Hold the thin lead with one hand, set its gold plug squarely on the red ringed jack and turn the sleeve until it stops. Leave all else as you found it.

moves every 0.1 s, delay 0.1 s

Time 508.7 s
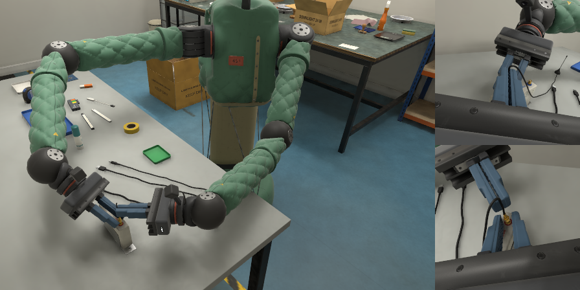C536 R442653378578558477472500404016e368596515 L442643378400504503503500600002e559656486

R502496501500455500500
R504498502500456500500 L503497501
R503499502501463500485e578518442
R502497503501479500500
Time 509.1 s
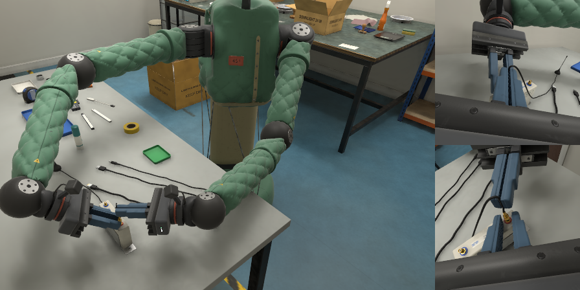C536 R442653378578557525531499405016e389599494 L442643378400504503503500600002e559656487

R501496503500496501500 L501497503
R500496503499510501500
R501496502500519501500
R502497501500530500500
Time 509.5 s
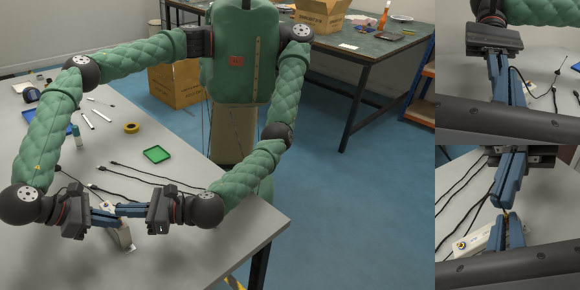C536 R442653379577558526533500405008e394599489 L442643378400505503503500600002e560657487

R503497501500538500500e455496539
R502497501501543500500 L502498501
R502497501501541500500
R501496501501536499500 L502498501
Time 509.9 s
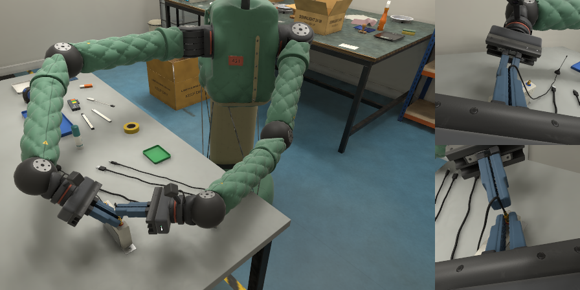C536 R442654379580558483480499402008e375595507 L442643379400505503503500600002e560657487

R501496501501525499510
R502496501500512499508
R502496501500499500500e506504491
R501497501500483500500e518510475
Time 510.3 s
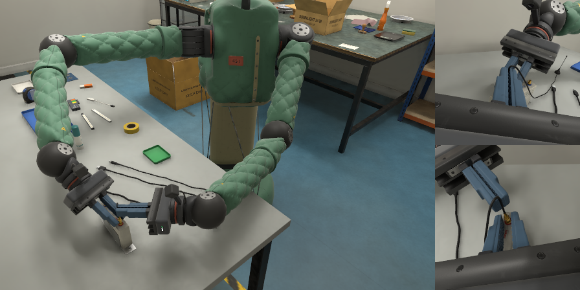C536 R443653378572557461452499412018e366592519 L442643378400505503503500600002e560656486

R499498502501469500500
R500499502501460500500e546517448
R501499502500457500500
R502496502500456499500e572517434
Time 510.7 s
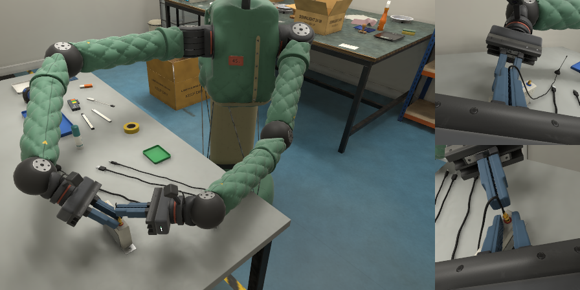C536 R442653378581558495494500400016e375595508 L442643378400505503503500600002e560656487

R503498502500458500500e581521433
R504497503500469500485
R502498504501488501500
R500498503500504501500
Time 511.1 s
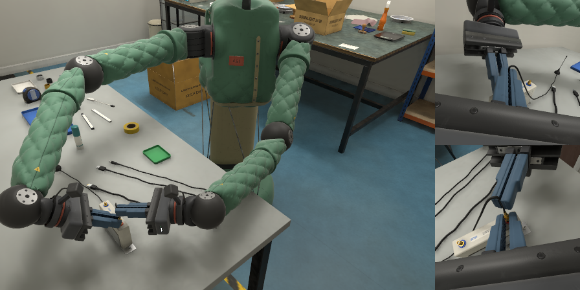C536 R442653378575557534542500409008e397599488 L442643378400504503503500600002e560657487

R501498502500515501500 L501497502
R502498501500525500500e472500520 L502498502
R503498501500535500500
R502498501500541501500
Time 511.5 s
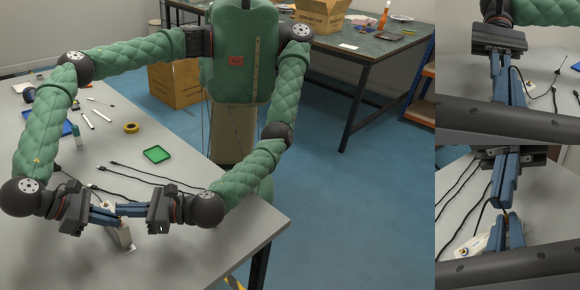C536 R442653379581557514517499401008e389597494 L442643379400505503503500600002e560657487

R502498501501542500500e459492543
R502498500501538500500
R501498501501532499500 L501498501
R501497501501520499500
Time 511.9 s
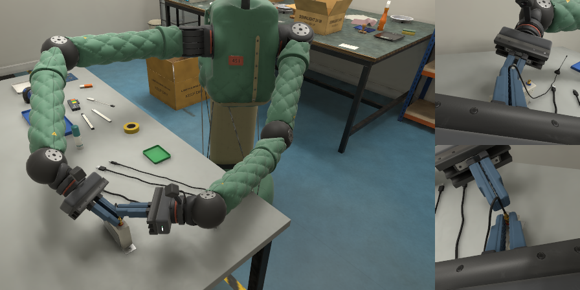C536 R442653378575558469462499407008e370592514 L442643379400505503503500600002e560657487

R501497501500510499500
R502497501500503500500
R500497501
hold
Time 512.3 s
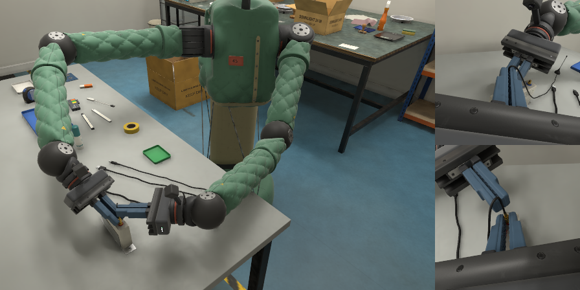C536 R442653378571557459450500413007e366590519 L442643378400504503503500600002e560656486

R501497501 L502497502
hold
L501497502
hold
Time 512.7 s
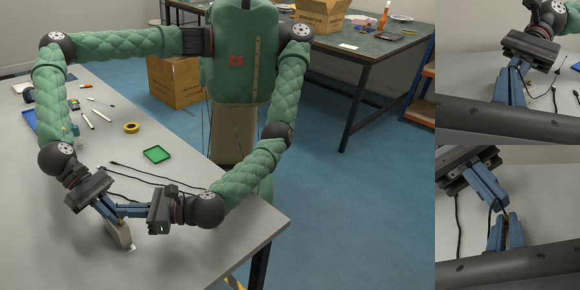C536 R442653378571557459450500413007e366590519 L442643378400505503503500600002e560657487

hold
R500497501 L502497502
hold
hold
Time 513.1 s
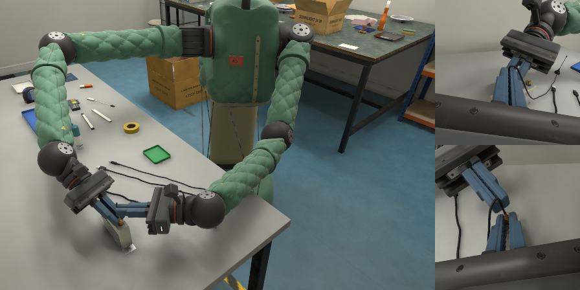C536 R442653378571557460451500413007e366590519 L442643379400505503503500600002e560657487

R500497501500498500510
R501498501500494500508
R501498501500482501500
R501499501500470501500e532515459
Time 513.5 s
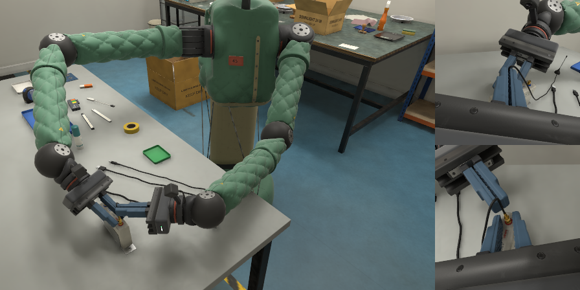C536 R442653378574557464456500410017e367590518 L442643379400505503503500600002e560657487

R502499501500460500500e548514445
R502498501500456500500
R502497502500456500500 L502497501
R502497503500459500500e578521437
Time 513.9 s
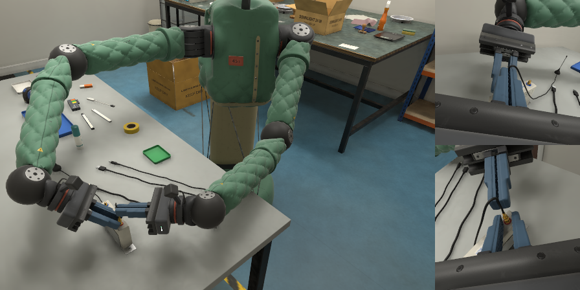C536 R442653378581558508511500401015e381594501 L442643378400505503503500600002e560657487

R502498503500471500485
R502497503500488500500 L501497503
R499497504500504500500
R500497502500515500500
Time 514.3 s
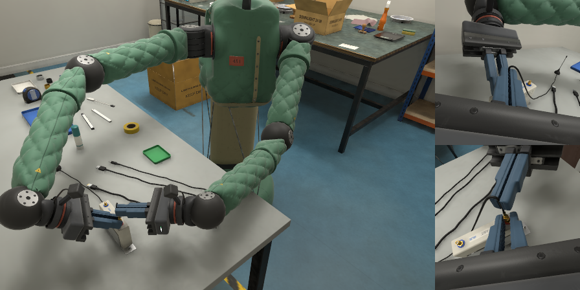C536 R442653379575557533540500409008e398597487 L442643379400504503503500600002e560657487

R502497501501525501500
R502497501501534501500e460495533
R502497501500541500500 L502498501
R501497500500543500500
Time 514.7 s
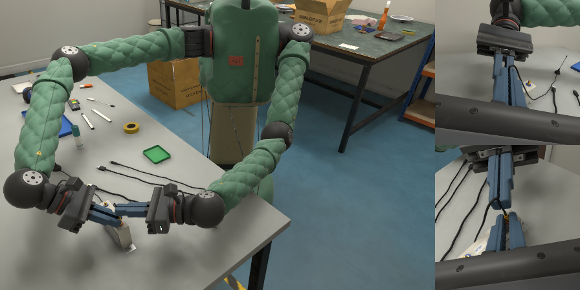C536 R442653379582558502502499400008e383595499 L442643379400505503503500600002e560657487

R501497500501538500500e471493533
R501497501501530499500 L501498501
R501497501500519499510
R501497501500506499508 L501497501
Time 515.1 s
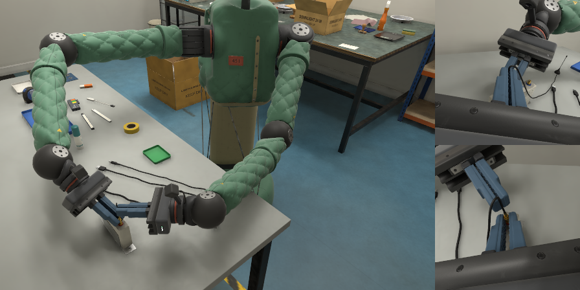C536 R442653378573557462455499411008e368590516 L442643378400505503503500600002e560656486

R502497501501490500500
R499498502501476500500e523516469 L500497503
R500498502500464500500
R501498502500458500500
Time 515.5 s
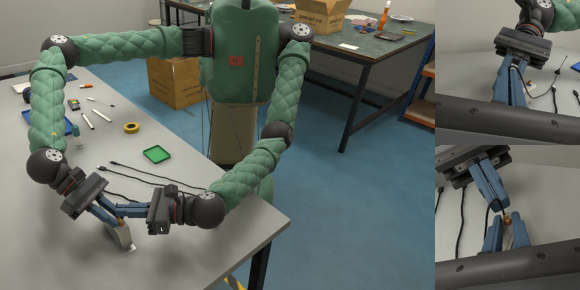C536 R442653378578558477472500404016e370591514 L442643379400505503503500600002e560656486

R503498502500456500500e566521435
R503497502500457500500 L503497501
R503497502500462500485
R502498503501478500500
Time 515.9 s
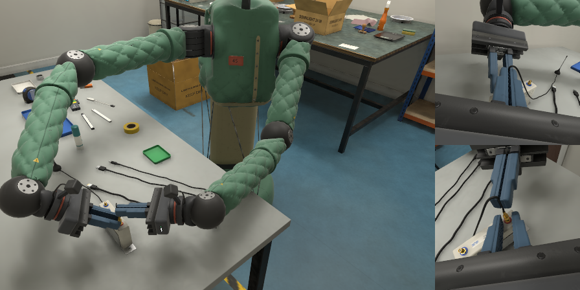C536 R442653378578557525531499405016e389596494 L442643378400505503503500600002e560656487

R501498503501496501500 L501497503
R500498502500511501500
R501498501500520501500e480499515
R502498501500530501500
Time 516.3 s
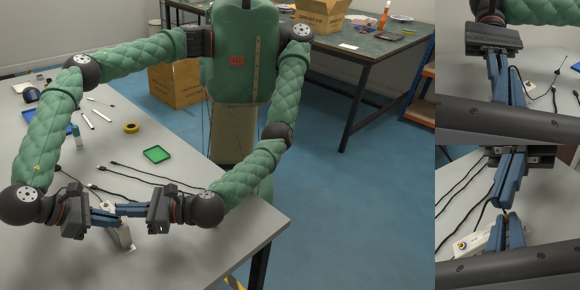C536 R442653379578557527532500405008e395598489 L442643379400505503503500600002e560657487

R502498501500538501500
R502498501500543500500e454492544 L502498501
R502498500501542500500
R501497501501535500500 L501498501
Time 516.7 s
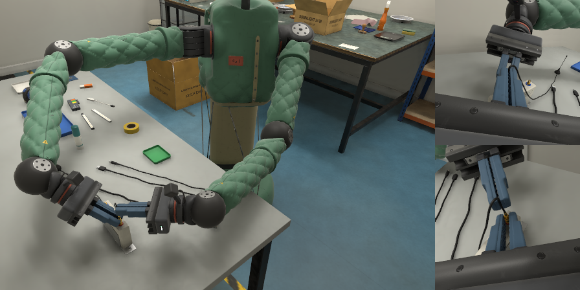C536 R442653379580557483479499402008e375593507 L442643379400505503503500600002e560657487

R501497501500525500510
R501497501500512499508 L501498501
R502497501501498499500
R500499502501483500500 L501497502
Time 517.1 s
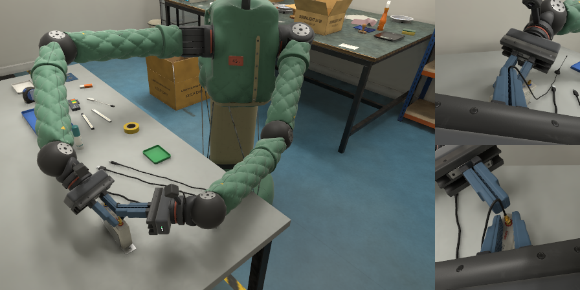C536 R443653378572558461452499412016e367589518 L442643378400505503503500600002e560656486

R499498502500470500500e529518463
R499498502500461500500
R502497502500456500500
R504497502500456500500e572520432 L503497501
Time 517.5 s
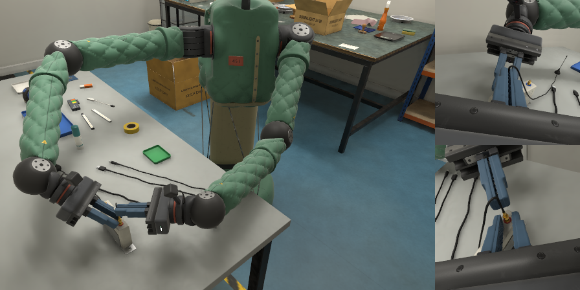C536 R442653378581558495494500400016e375593508 L442643379400505503503500600002e560656486

R504497502500459500500
R503496502500469500484
R502498503501488500500 L501497503
R500497504501504501500 L500497503
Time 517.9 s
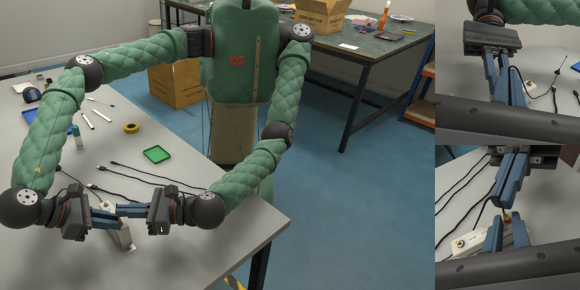C536 R442653378575557534542500409010e398598487 L442643378400504503503500600002e560657487

R500497502500515501500 L501497503
R501498501500525501500 L503497501
R502498501500535500500e458496533
R502498501500540500500
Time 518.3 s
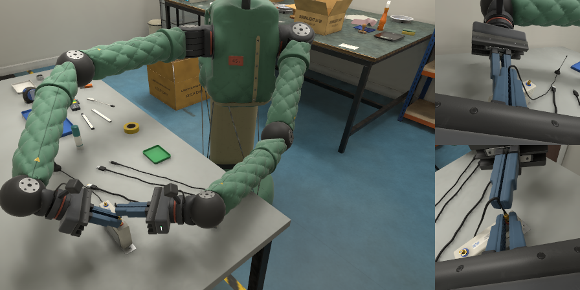C536 R442653379581558514517500401008e388597494 L442643379400505503503500600002e560657487

R501498500501543500500
R500497501501539500500 L501498501
R501497501501531500500e482489523 L501498501
R501497501501518500510
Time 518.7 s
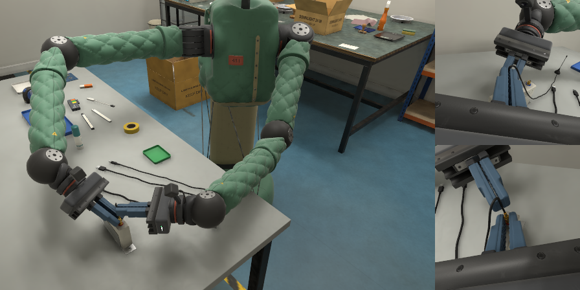C536 R442653378575558468461499408008e370592514 L442643379400505503503500600002e560656486

R502497501500505500508 L502498501
R501497501500491499500 L501497502
R500498502500476500500
R500498502501464500500
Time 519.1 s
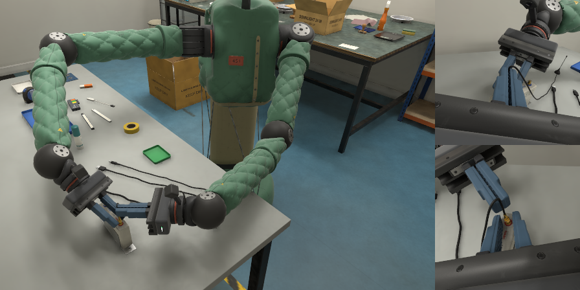C536 R443653378575557467460500408018e368589517 L442643378400505503503500600002e560656486

R502497502501457500500e554520440 L501497502
R502498502500455500500
R503497502500457500500 L503497502
R503498502500463500485
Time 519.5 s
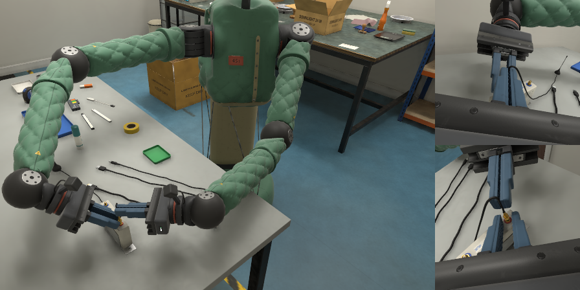C536 R442653378580558514518500402016e383595499 L442643378400505503503500600002e560656487

R502497503500479500500 L502497502
R502497502500495500500
R500497502500511500500e496501504 L500497503
R502497502500520500500 L502497502
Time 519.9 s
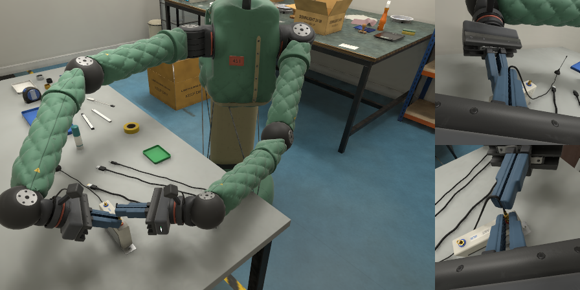C536 R442653378575557532539500408008e397599487 L442643378400504503503500600002e560656487

R503497501500530501500
R503497501500537501500
R502497501500542500500
R502497500501542499500e463493540
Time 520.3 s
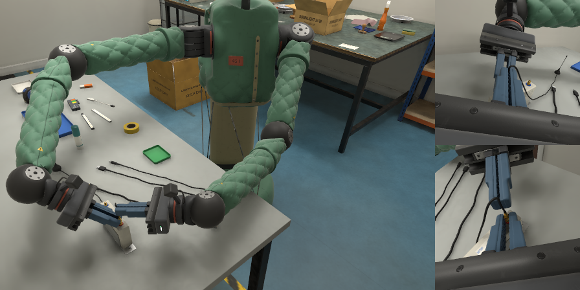C536 R442653379581558495495499400008e380595502 L442643379400505503503500600002e560657486

R502497500501535499500
R502497500501526500500
R502497500500515500500 L501498501
hold
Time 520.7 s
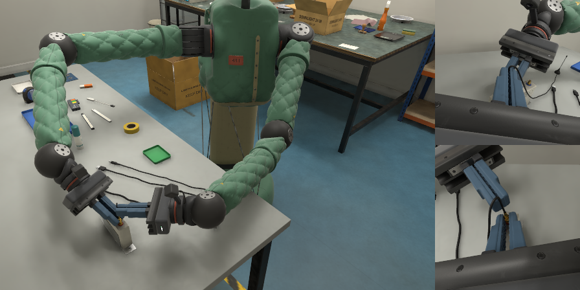C536 R442653379572558461452500412008e367590517 L442643378400505503503500600002e560656486

hold
hold
R501497502500500500500
hold
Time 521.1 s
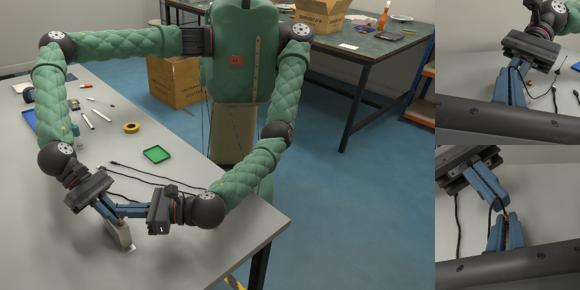C536 R442653379571558460451500413007e366589519 L442643378400505503503500600002e560656486

hold
R500497502
hold
R501497502500499500510
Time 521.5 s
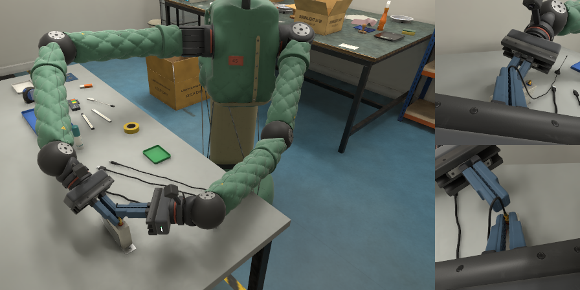C536 R442653379571558460451500413007e366589519 L442643378400505503503500600002e560656486

R501497501500497500508
R501497501500488500500 L501497502
R501497501500476500500
R501499501500465500500e539516452 L501498502
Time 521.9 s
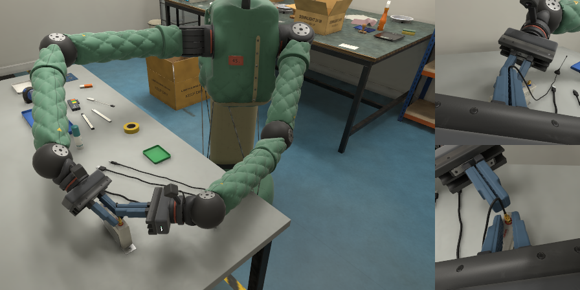C536 R442653379575558468461500408015e367590517 L442643379400505503503500600002e560656486

R502499501500458500500
R502496501500455500500
R502497503500458500500e574520435 L502498502
R502497503500463500485
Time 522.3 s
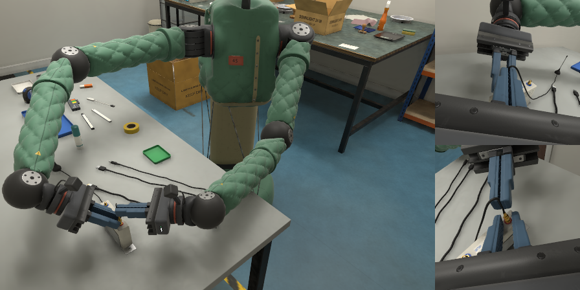C536 R442653378581557514518500402015e383595499 L442643378400504503503500600002e560656487

hold
R501497503500496500500 L500497502
R498498503500511500500
R499498502500519501500 L501498502
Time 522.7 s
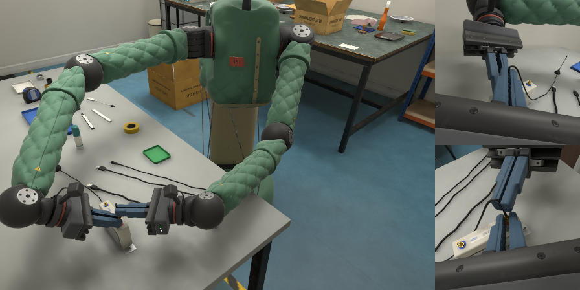C536 R442653379576557531538499408008e397597488 L441643379400504503503500600002e560657486

R501498501501529501500e466497527
R500498501501538501500 L502498502
R499498501501543501500 L501498502
R499498502501541500500e464491539
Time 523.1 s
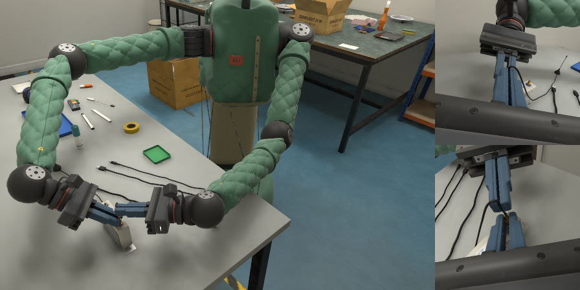C536 R442653379582557494494499400008e380594502 L441643379400505503503500600002e560656487

R499498501501534500500
R500497501501526500510 L502498500
R500497502501512500508
R500498502501498500500
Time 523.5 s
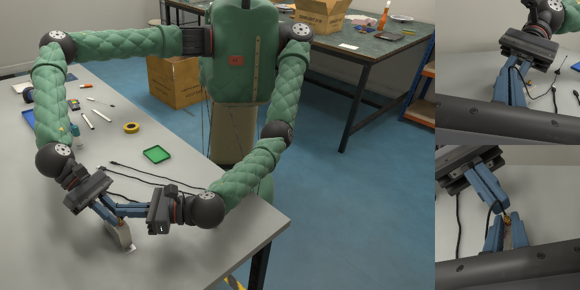C536 R443653378572557460452499412018e367589517 L442643378400504503503500600002e560656487

R499498502500482500500 L500498503
R500498502500470500500
R501498502500461500500e544521448
R504498501500456500500 L503497501
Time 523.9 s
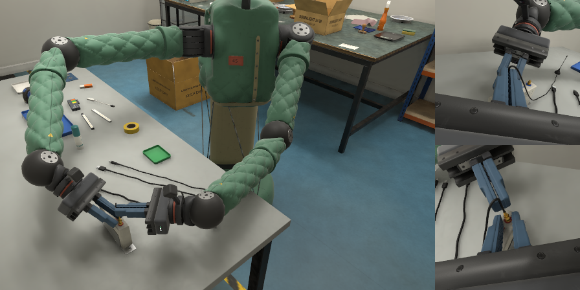C536 R442653379580558482478500402016e370592513 L441643379400505503503500600002e559656487

R504497501500456500500e572518433
R503498502501459500500
R502495503500469500485
R502497504500487500500 L501498503
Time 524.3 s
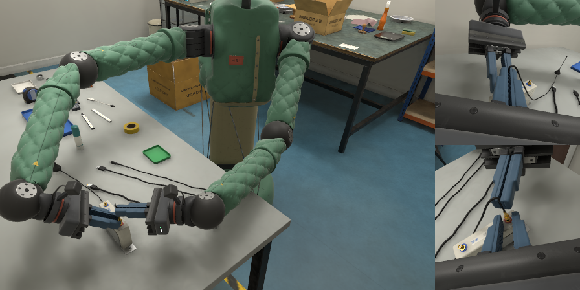C536 R442653378577557529536500407016e392596491 L442643378400504503503500600002e560656487

R500497503500504500500 L500497503
R501497503501515501500 L501497503
R502497502501525501500
R503498502500534501500e459495534 L503498501
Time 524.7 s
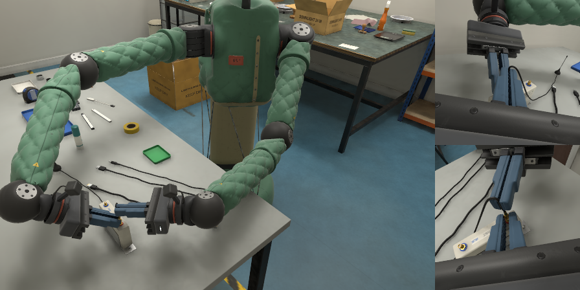C536 R442653378579557523528500404007e393597491 L441643379400505503503500600002e560657487

R502498502500540500500
R502498501501542500500
R501497501501539499500e469492535 L501498501
R502497501501530499500
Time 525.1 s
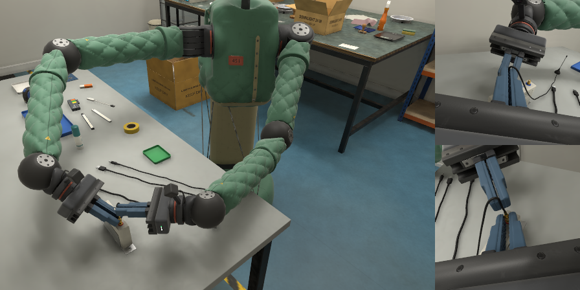C536 R442653379578558477472499404007e373593510 L442643379400505503503500600002e560657487

R502497501501519499510 L501498501
R503497501501506500508
R503497500500491500500
R501498501500476500500
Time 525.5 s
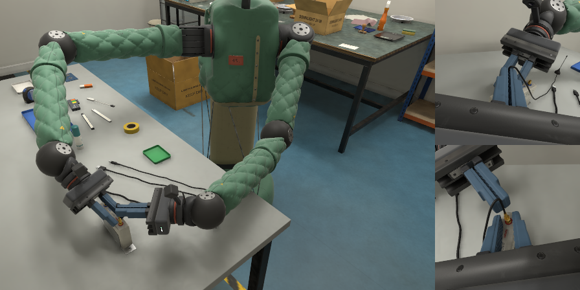C536 R443653378572558462454500411017e367588518 L442643378400504503503500600002e560656486

R499499502500465500500e536521455
R500498502500457500500
R502497502500455500500e567519433
R504497502501457500500 L503497501
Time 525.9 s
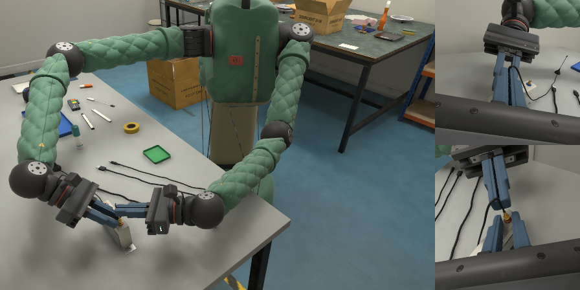C536 R441653378582558501502499400015e377594505 L441643379400505503503500600002e560656487

R504496502501463500485
R503497503500478500500 L502497502
R501498503500496500500
R498497504500510501500 L499497504
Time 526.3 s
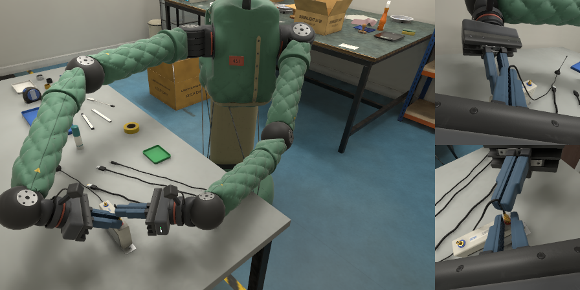C536 R442653378575557534541500409008e398598487 L441643378400504503503500600002e560656487

R501497502500519501500e481500514 L502497503
R502498502500530501500
R502498501501538500500
R500498502501543500500e454494544 L500498501
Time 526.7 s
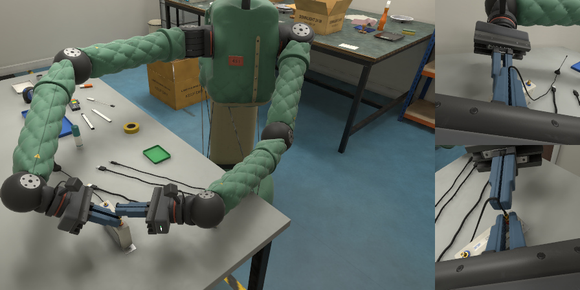C536 R442653379581558508510499401008e386596497 L441643379400505503503500600002e560657487

R501497501501542500500 L502498500
R500497501501534500500 L502498501
R501497501501526499510e487493517
R502497501501512499508 L501498501
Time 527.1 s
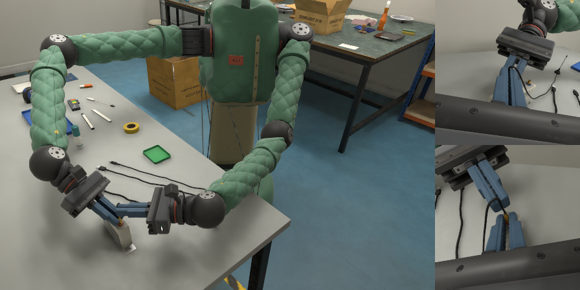C536 R442653379574557465458499409008e368591516 L442643379400505503503500600002e560656487

R502497501500499500500
R502498501500482500500
R499498502501469500500 L500498503
R499498502501460500500e545520449
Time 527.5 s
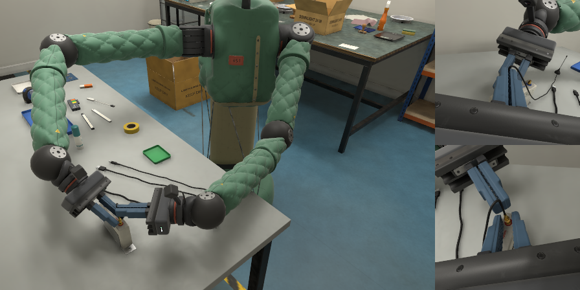C536 R442653378577557472466500406016e368590516 L442643379400504503503500600002e560656486

R501498502500457500500
R504497502500456500500 L503497501
R504497502500458500500e581520434
R503497503500470500485
